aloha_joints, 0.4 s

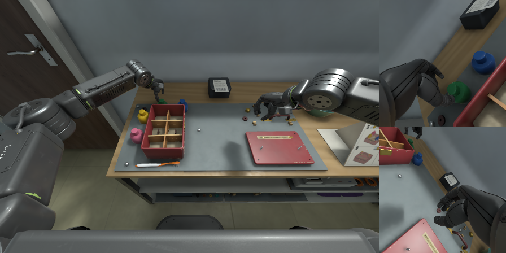R joints 120 76 -121 126 74 -53 36, 468 -261 944, 0 0 -100, 94 34 0, 19, tips 12 24 105, 20 55 106, 6 55 106, -9 34 55, -18 33 50. L joints 78 33 -82 75 61 -57 32, 668 145 868, 0 0 -100, -97 26 0, 30, tips 13 -10 104, 13 -68 105, 5 -37 63, -8 -33 55, -18 -33 50. Torso joints 648. Base. Head 0 52. Camera 129 -1 1311, 61 0 -79, 0 -100 0
[1.363, 0.579, -1.425, 1.314, 1.063, -0.989, 0.564, 0.37, 0.013, -0.010, 0.104, 0.013, -0.068, 0.105, 0.005, -0.037, 0.063, -0.008, -0.033, 0.055, -0.018, -0.033, 0.050, 2.100, 1.328, -2.107, 2.205, 1.291, -0.924, 0.628, 0.23, 0.012, 0.024, 0.105, 0.020, 0.055, 0.106, 0.006, 0.055, 0.106, -0.009, 0.034, 0.055, -0.018, 0.033, 0.050, 0.648, 0.000, 0.000, 0.000, -0.001, 0.907]

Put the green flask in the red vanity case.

[1.308, 0.566, -1.433, 1.282, 1.025, -0.933, 0.568, 0.37, 0.013, -0.010, 0.104, 0.013, -0.069, 0.105, 0.005, -0.036, 0.062, -0.008, -0.033, 0.055, -0.017, -0.033, 0.050, 2.100, 1.328, -2.107, 2.205, 1.291, -0.924, 0.628, 0.24, 0.012, 0.023, 0.105, 0.021, 0.054, 0.106, 0.006, 0.056, 0.106, -0.009, 0.034, 0.054, -0.017, 0.033, 0.050, 0.648, 0.000, 0.000, 0.000, 0.000, 0.907]
